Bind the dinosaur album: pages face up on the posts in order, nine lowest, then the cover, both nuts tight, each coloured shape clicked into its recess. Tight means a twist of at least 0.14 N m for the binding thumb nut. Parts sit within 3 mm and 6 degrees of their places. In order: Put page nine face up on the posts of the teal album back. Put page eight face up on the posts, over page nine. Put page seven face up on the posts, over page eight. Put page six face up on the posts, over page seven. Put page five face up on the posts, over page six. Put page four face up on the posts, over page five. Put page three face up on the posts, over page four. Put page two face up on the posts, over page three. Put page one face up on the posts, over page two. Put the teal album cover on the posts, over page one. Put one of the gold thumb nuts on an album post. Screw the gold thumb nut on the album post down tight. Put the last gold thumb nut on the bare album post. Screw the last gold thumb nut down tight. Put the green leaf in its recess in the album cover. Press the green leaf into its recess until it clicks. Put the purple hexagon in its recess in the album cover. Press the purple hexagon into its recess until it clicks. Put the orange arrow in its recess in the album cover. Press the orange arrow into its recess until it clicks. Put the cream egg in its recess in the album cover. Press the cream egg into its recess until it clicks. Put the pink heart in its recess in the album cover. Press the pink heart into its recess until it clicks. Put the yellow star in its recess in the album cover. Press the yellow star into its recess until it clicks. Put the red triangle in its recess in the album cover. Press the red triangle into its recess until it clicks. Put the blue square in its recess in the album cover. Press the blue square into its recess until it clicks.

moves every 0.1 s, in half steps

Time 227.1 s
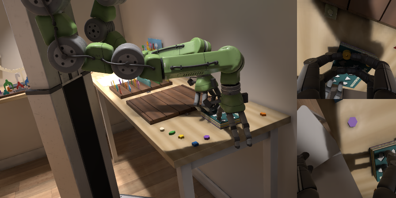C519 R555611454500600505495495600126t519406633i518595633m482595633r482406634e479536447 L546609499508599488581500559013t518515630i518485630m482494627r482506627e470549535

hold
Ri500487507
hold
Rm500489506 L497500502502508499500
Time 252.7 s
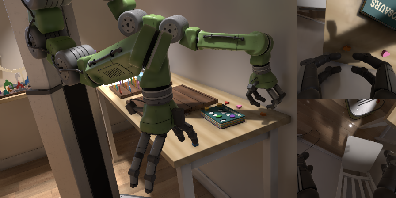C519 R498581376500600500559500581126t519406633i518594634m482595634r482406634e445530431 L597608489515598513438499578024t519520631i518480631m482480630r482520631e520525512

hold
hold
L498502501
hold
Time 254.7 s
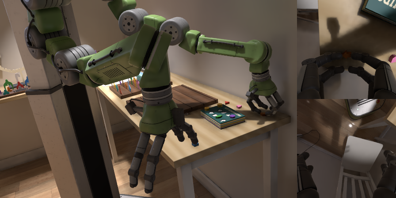C519 R498581376500600500559500581126t519406633i518594634m482595634r482406634e445530431 L597614489516598511442500582018t519517631i518483631m482488630r482512631e520527512

Lm500505500r500495500
Lm500505500r500495500
Lm500505500r500495500
Lt500497499i500502499m500502499r500498498
Lt500497500i500501500m500501500r500498500
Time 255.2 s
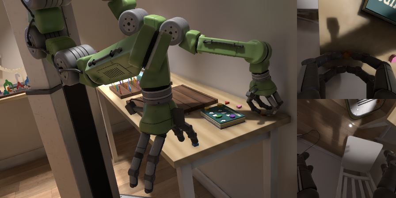C519 R498581376500600500559500581126t519406633i518594634m482595634r482406634e445530431 L597614489516598511442500582019t519517630i518483630m482493631r482507631e520527512

Lt500494500i500505500m500503499r500497499
L498496501t500498500i500502500m500503499r500497499
Lt500495497i500507496m500507495r500493495
L497498502t500493495i500512492m500511492r500489492
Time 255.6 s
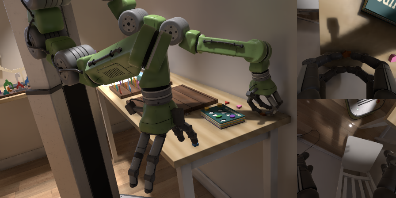C519 R498581376500600500559500581126t519406633i518594634m482595634r482406634e445530431 L597614489516598511442500582017t519515631i518483631m482494631r482506631e520527512

L497494502t500492495i500514492m500512492r500488492
L498484501t500491495m500513493r500487493
L498464501
L489446499500492500500
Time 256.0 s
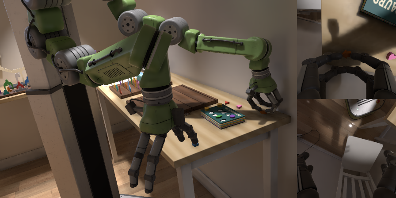C519 R498581376500600500559500581126t519406633i518594634m482595634r482406634e445530431 L597610489516598511442500582017t519516631i518483631m482495630r482505630e519526513

L462438494500472500500r500488492
L434446488500446500500
L407472482501424502500
L390492481501410502500
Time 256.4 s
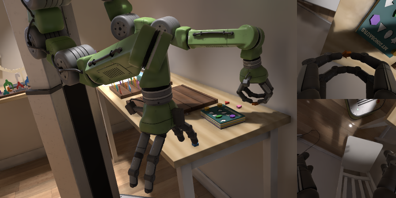C519 R498581376500600500559500581126t519406633i518594634m482595634r482406634e445530431 L584600486512598516417501556017t519516631i518483630m482495630r482505630e510525513

L386500479501408502500
L386502479500408503500e453496502
Re502500499 L387502480498410501500e454498506
L403506485500424503500e461506508
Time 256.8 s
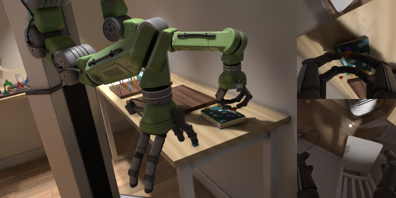C519 R498581376500600500559500581126t519406633i518594634m482595634r482406634e445530431 L563600482501598520400501501017t519516631i518483630m482495630r482505630e498524514

L436514490500450503500
L465520495501472502500
L486514498501488502500
hold
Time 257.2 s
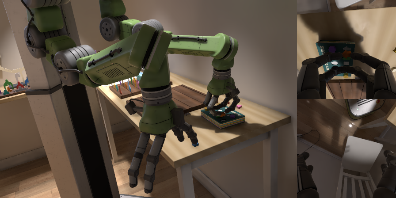C519 R498581376500600500559500581126t519406633i518594634m482595634r482406634e445530431 L551603480494598519405501468017t519516631i518483630m482495630r482505630e495525514

hold
hold
hold
L498510504500510500500
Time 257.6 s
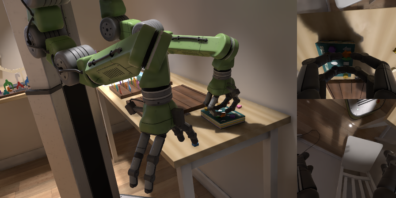C519 R498581376500600500559500581126t519406633i518594634m482595634r482406634e445530431 L551603480494598519405500469017t519516631i518483630m482495630r482505630e495525514

L501522504500518500500
L500524503
L498516501499504498500
L498508501499502498500
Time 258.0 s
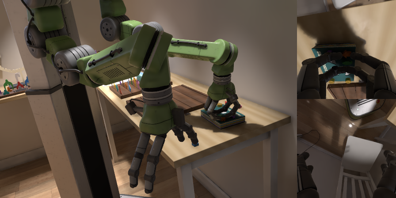C519 R498581376500600500559500581126t519406633i518594634m482595634r482406634e445530431 L551608480496598519403500476017t519516631i518483630m482495630r482505630e495528514

hold
hold
hold
hold
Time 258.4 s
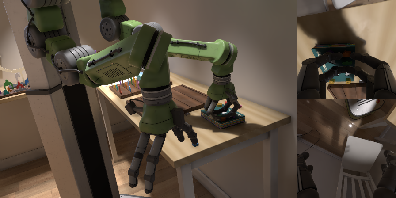C519 R498581376500600500559500581126t519406633i518594634m482595634r482406634e445530431 L551608480496598519403501477017t519515631i518483631m482495630r482505630e495528514

Lt500495497i500507497m500506496r500493496
L498500501t500500501i500501500m500501500r500499500
L498498501t500501500i500499500m500499500r500501500
L498496501t500502500i500498500m500499500r500502500
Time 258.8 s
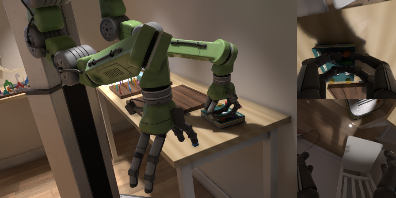C519 R498581376500600500559500581126t519406633i518594634m482595634r482406634e445530431 L551607480496598519403500477017t519516631i518483631m482493631r482507631e495528514

L500492503t500503500i500497500m500498500
L500488503t500506500i500493500m500490500r500510500
L498490504494500499500t500504500i500495500m500488500r500512500
L499494506488500497500t499501500i500498500
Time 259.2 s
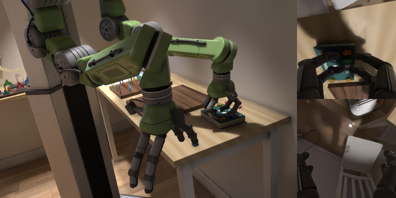C519 R498581376500600500559500581126t519406633i518594634m482595634r482406634e445530431 L551606480496598518403500477027t519521631i518477631m482486631r482514631e494527515

L499498506i500501500
Li500503500
L498500501498500501500i500503500
hold
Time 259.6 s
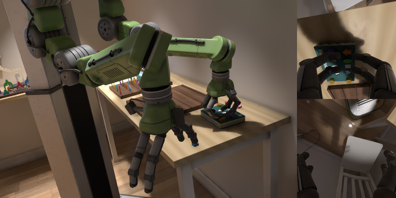C519 R498581376500600500559500581126t519406633i518594634m482595634r482406634e445530431 L551606480496599513403500477024t518520631i518480631m482481631r482519631e493528517

hold
hold
L497500502496500498500t500497500i500503500m500503500r500497500
L497502502492500496500t500495500i500505500m500505500r500494500
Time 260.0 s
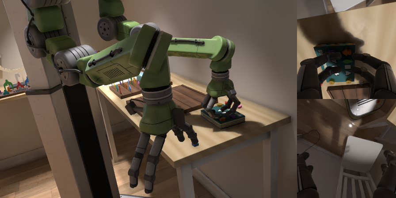C519 R498581376500600500559500581126t519406633i518594634m482595634r482406634e445530431 L551606480497599512403500477023t518519631i518481631m482481631r482519631e492528518

L500502503i500505500m500505500
L501502502t500496500i500505500m500505500r500494500
L500502500t500497500i500505500m500505500r500494500
L498504501t500497500i500505500m500505500r500494500
